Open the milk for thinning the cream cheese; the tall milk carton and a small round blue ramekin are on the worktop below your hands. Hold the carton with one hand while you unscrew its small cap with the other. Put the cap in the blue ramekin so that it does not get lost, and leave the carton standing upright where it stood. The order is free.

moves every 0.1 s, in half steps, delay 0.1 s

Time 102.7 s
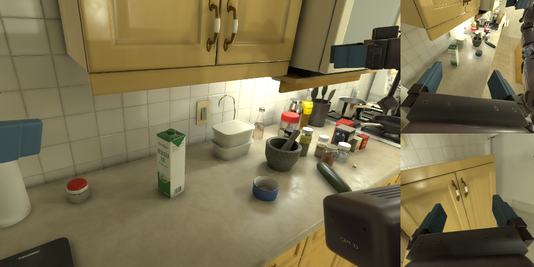C525 R568517386409517537462497408094e676564383 L445532318552521583582514445094e441558203

hold
R501504504496500501500 L508490502502504507500
R502510509491498504500 L519476505508508517500
R504520517484494506500 L540460512514516533500
R502528523477492509497 L557444519518522548500
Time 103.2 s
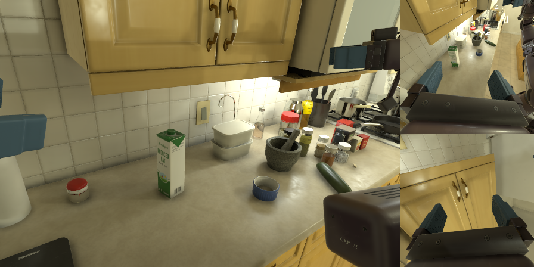C525 R569518387408517536462494408094e676565384 L447530318553522582580519443094e440558205

R501534527470490511500 L573436523520526557500
R499540529464488511495 L580436527521528561500
R495544526462486513500 L587444531521528561500
R492546525460486510500 L589452538521526561500e465480634
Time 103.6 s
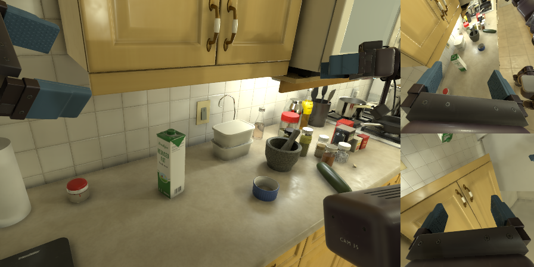C525 R569524391405517527470474408089e675576389 L460518323557532576555553436094e430558221

R486546521460486510500 L592462544518524558500e483464628
R483542516461486508497 L593470549516522556500e498454628
R480542511463484507500 L591484555516520552500
R475542508463484507500 L587496562513518545500
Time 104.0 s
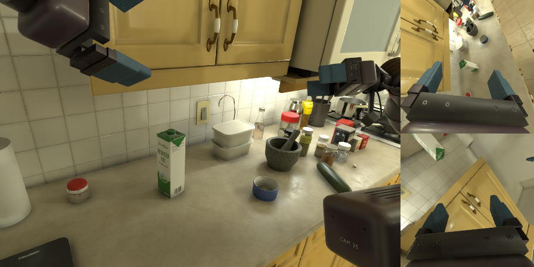C525 R566533396402516512481447417086e673587392 L479509332553547571516577438094e426552248

R470540505464482505500 L581508571511516536500
R469538500464482503496 L575520577509514527500
R466536495467482502500 L559536583507512514500e516492574
R463534492467482502500 L541548587502508501500
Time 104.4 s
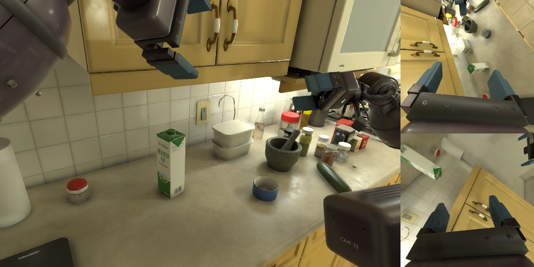C525 R560543396401513495493425434082e671594395 L497511348547555569485582445094e429546270

R458532487467482500500 L519560586495502486500
R456528485468482498496 L504570582491498477500
R454526480469480494500 L487578575487496472500
R453524475469480492497 L476582570484494467500
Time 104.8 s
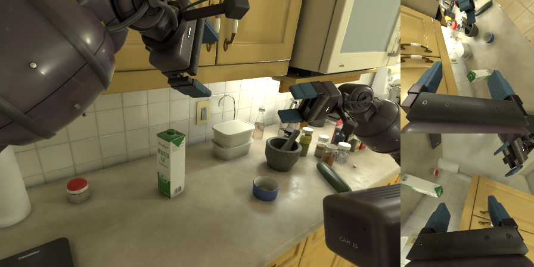C525 R553548394402511482499413451078e666596398 L501522363552553566490581443094e430550281

R451524473470480490500 L469584564482492464500
R450522470472480489500 L466586559480490464500e483556504
R449520466472480487500 L464586553478490465500
R448518462475482483500 L462590550478488465500
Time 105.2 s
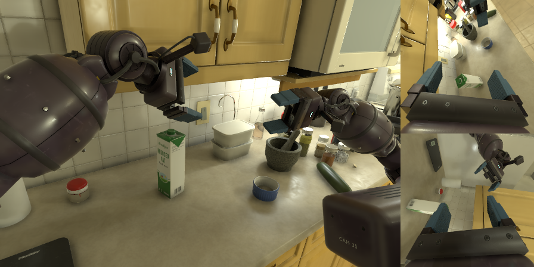C525 R541553388408512464498404472075e657596403 L495541378562547563515572432094e427561284

R448518462476484479500 L463594546477488467500
R447518459479484478500 L462596544477488467500
R448516460482486475500e431490528 L465594540477490467500
R449516458482488473500e429486525 L465596540477488467500
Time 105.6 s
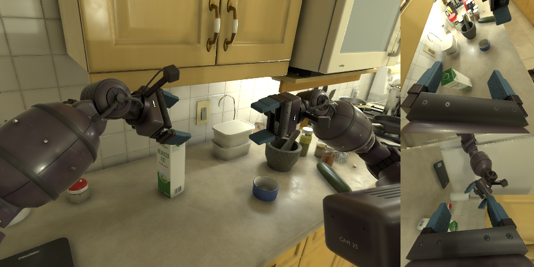C525 R532557381414517452488402486075e645595409 L488558386567542561533557425094e424573285

R452516461485490471500e435476520 L465598539479488470500
R454516463487492470500 L466598537479488470500
R459516469492496469500 L466598537479488470500e499556502
R460516471494498467500 L466600537479486470500
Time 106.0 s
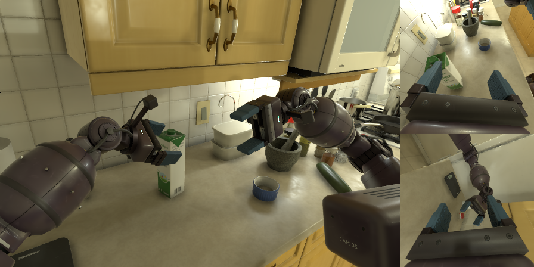C525 R522560373422528444469405495075e632590413 L481578393571536561550535421094e423586286

R463516476496500468500 L465598539482484473500
R466516479496502468500 L463596540484484475500
R472516487497506472500 L459590545486482476500
R478512488498506475500 L456582551487480478500
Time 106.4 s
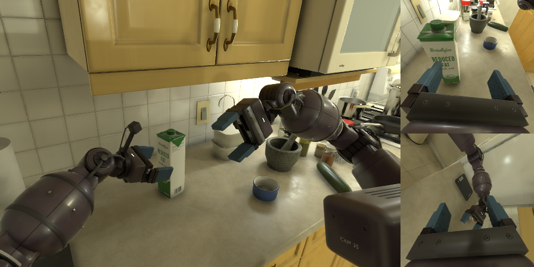C525 R514564367431544442446416499075e621583415 L473600402571530564564511424094e424598288

R486510492499506481500 L460564550492482483500
R488508497500504485500 L464542542497484489500
R494506500500502492500 L476524529499490496500
hold
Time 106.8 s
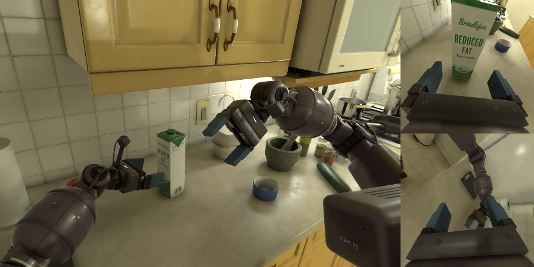C525 R511566366435552444436423502075e616579415 L465612411566525571573500432094e427607292

R501500498
hold
hold
R494504500500504492497 L515512514
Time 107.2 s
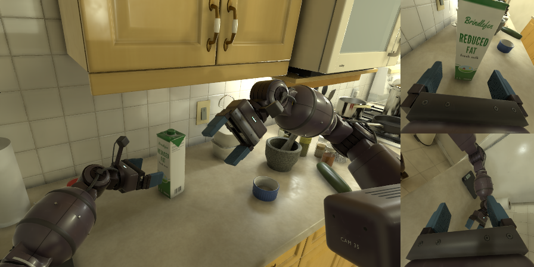C525 R511566366436553445436423501075e615578415 L465612412565526571574500433094e427608293

R488508499501508482493 L530522526
R481514501501514471500 L542528538
R478518507503518466500 L541524540500498500500
R477518510504524462500 L541516542
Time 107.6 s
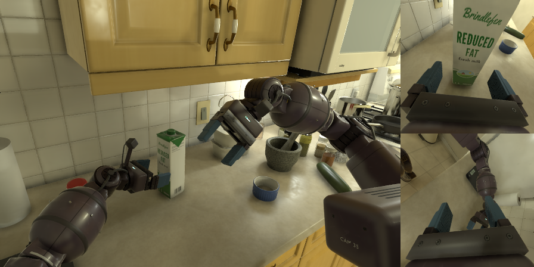C525 R508568366440562449426433506068e612574415 L470617417565526571574500433094e430610297

R481518518504528460500 L539510541500498500468
R484516521504530462500 L536508538
R488514524503528466497 L531510533
R493508521503524474500 L517504521
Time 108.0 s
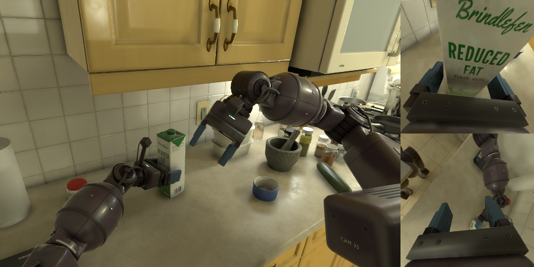C525 R504571370451578462413455520068e605566413 L478619425564526572574500433083e435611305

R496506514503518482500 L506502508
R498502508503510490500 L500500500500500500500
hold
hold
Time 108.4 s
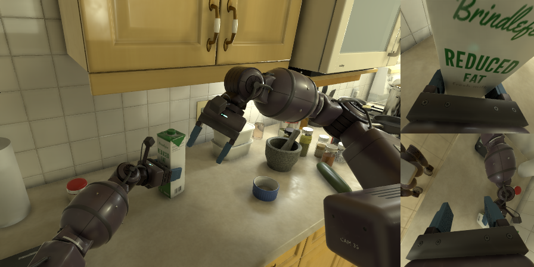C525 R503572372456584468411465529065e602561411 L480619427565526572574500433068e437611308

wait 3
R500502506502506492497 L509484490
R500504515502516484492 L519472474e480470482
R498504522504528476500 L537470444e466462462
R501504527506536470495 L550476420e461462444
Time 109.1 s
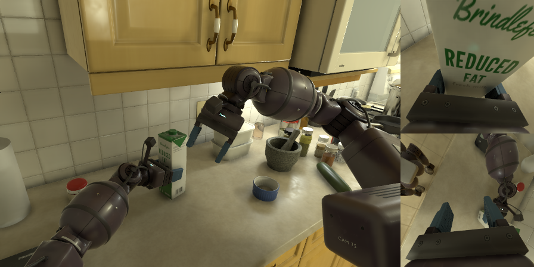C525 R503573374459586470411469533057e601560411 L481619425564527572574500433068e435609307

R502506532507542465500 L561488402
R501508537507546465500 L560494404
R503506536509546465500 L562496404501502498500
R507500531509546465500 L563496407
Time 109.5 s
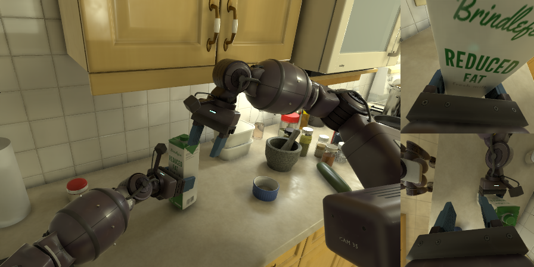C525 R503574381473595484418486556052e597553408 L492616408564526572575500434068e427600295

R506498524510546468500 L557496416
R505500522510544470500 L545502431
R504502516508534475500 L528514456
R501502511506522483500e482474483 L514522479
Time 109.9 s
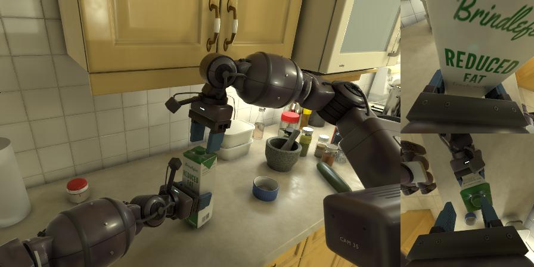C525 R504574386492600496439498579052e591547404 L503616391565526572574500433068e424584289

R501500504504512493500 L503516495
L502502499
hold
hold
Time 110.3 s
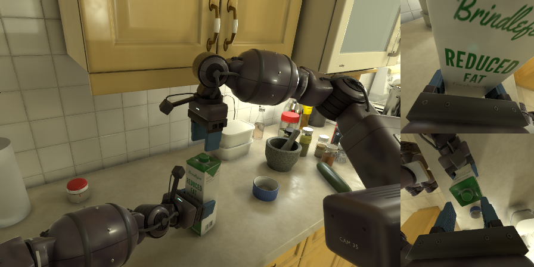C525 R505574388500600500448500585052e589543402 L505619388565525572574500433068e424582289

hold
R499516498500500500496
R499534498500500500493
R498546499
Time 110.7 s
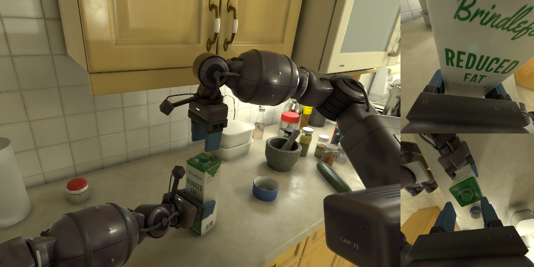C525 R505575388500600500448500585052e589544402 L505619388565525572574500433068e424582289

R500542500500500500491
R500538500
R501532498
R501518498
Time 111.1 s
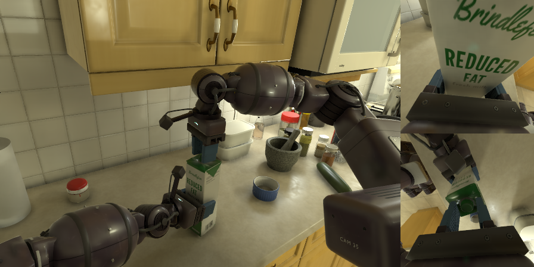C525 R504584388500600500448500585036e589548404 L505619388565525572574500433068e424582289

R500506500
hold
R500500500500500500483
hold
hold
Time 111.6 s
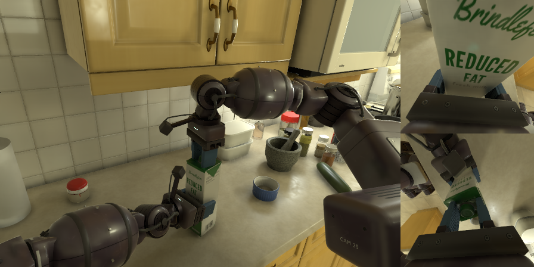C525 R504586387500600499448500585036e589549405 L505619388565525572574500433068e424582289

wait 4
R500500500500500500492
hold
hold
R500500500500478500500
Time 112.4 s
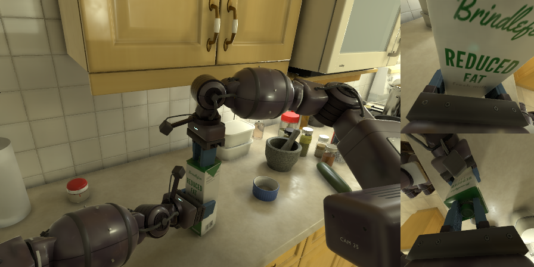C525 R504586387500600500448500585026e589549405 L505619388565525572574500433068e424582289

R500500500500452500500
R500500500502420501500
R499500502502400501500
R499500502502388501500
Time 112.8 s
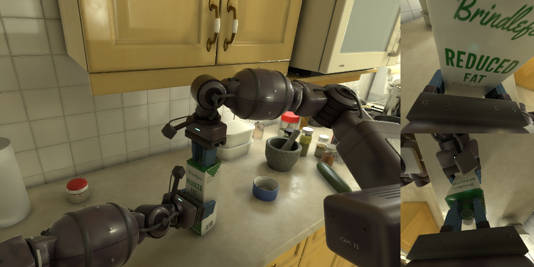C525 R504586387500600499431500573026e588550405 L505619388565525572575500433068e424581289

R499500502502386501500e497516505
R498500501502388501500
R498500501501388502500
R498500501501388502500
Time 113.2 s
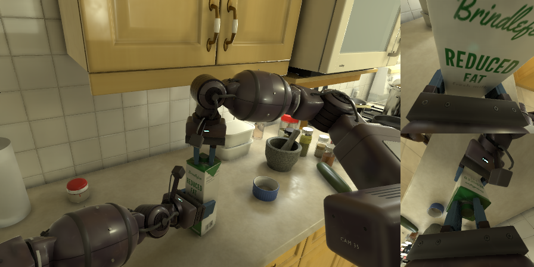C525 R505586387501600499400501494026e587554407 L505619388565525572574500433068e424582289

R498500501501386502500
R496500501501386502500
R496500501501388504500e497516505
R496500501501388504500
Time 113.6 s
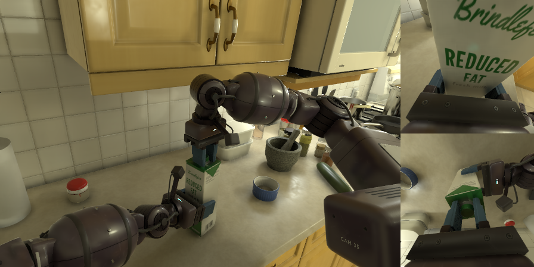C525 R505586387502600500434501425026e586559408 L505619388565525572574499433068e424583289

R498500499499386504500
R496500499499386502500
R496500499499388502500
R496500499499388502500
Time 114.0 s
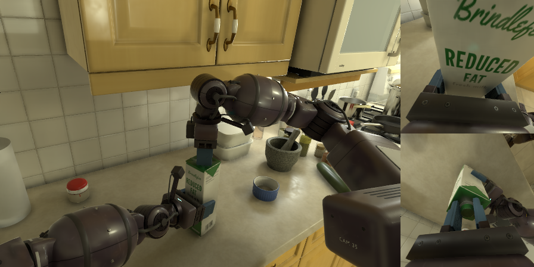C525 R505586388501600500506500400026e585562409 L505619388565525572575500433068e424582289

R496500499499386502500e496514501
R496500499499386502500
R497500497499388502500
R496500499499390502500
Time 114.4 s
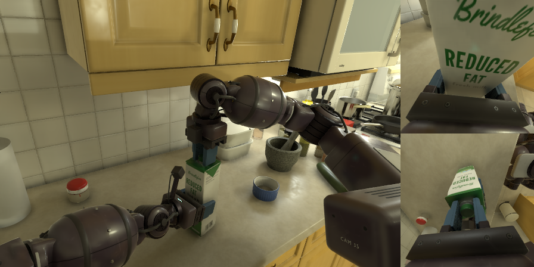C525 R505586388501600501575500434026e584565409 L505619388565525572574500433068e424583289

R497500497499390502500e499502502
R497500497499392502500e504488499
R499500498499392502500
R499498498499390502500
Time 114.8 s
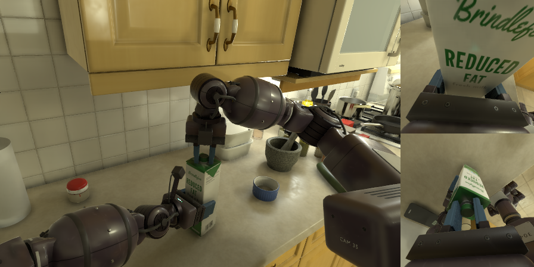C525 R504585388501600501600499504026e584566409 L505619388565525572574500433068e424582289

R499498498499388502500e496510501
R499498498499388502500e502488499
R499498498500392500500
R499498498500400500500e505478495
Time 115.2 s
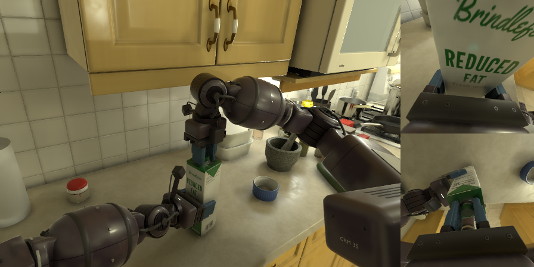C525 R504585388500600500569500573026e584566409 L505619388565525572574500433068e424582289

R498498499500412500500e512462493 L500502500
R501496498500440500500e514460493
hold
R499500502500494500500
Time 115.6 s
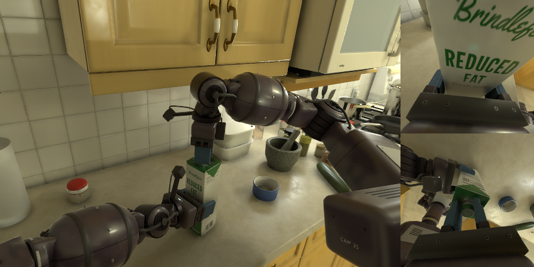C525 R504585387500600500516500599026e585560408 L505619388565526572574500433068e424582289

hold
hold
hold
R500494500
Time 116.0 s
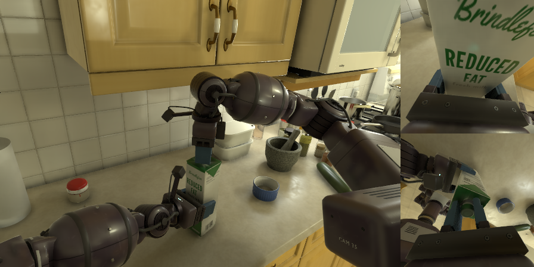C525 R504585387500600500513500599026e585560408 L505619388565526572574500433068e424582289

R500484500
R500470500500506500500
R505464503500512500500
R529476522499516502500
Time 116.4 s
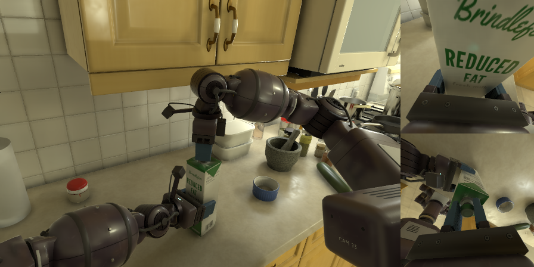C525 R504582388500600500514500599026e585559408 L505619388565526572574500433068e424582289

R557496544499518502500
R578524559499518502500e588514521
R580542560500516500500e590522519 L499500502
R580556558499514498500e591528515 L493486511
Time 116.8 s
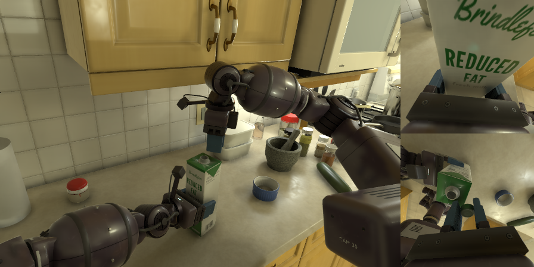C525 R514580395499600500526500597026e596559410 L505619388565525572574500433068e424582289

R576562557499512498500e588532512 L483474527
R575566554501512498500e587530508 L465470557e502554509
R576568551501510498500e584530503 L451478578
R573570552501510498500e581528498 L439490592
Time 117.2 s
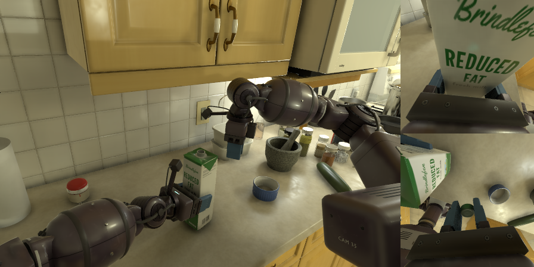C525 R529592406500600500535500594026e614565413 L502616394565527571574500433068e424587290

R571574553501512498500e580526494 L434496595
R574572550500512500500 L436494595
R577572547500512500500 L441492590
R574572548500514500500 L448494582
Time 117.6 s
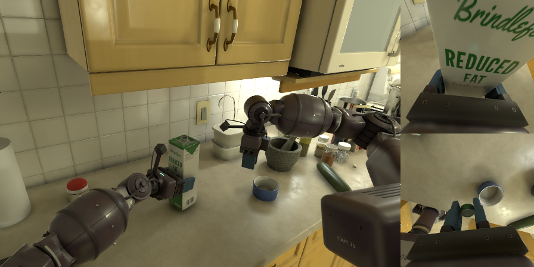C525 R542605416501600500541500591026e630570412 L491616410565527571574500432068e429603298

R568570547500516500500 L455502569
R561554536500514500500 L470512544
R549536525502512501500 L489516520
R528518513502508501500 L499512504
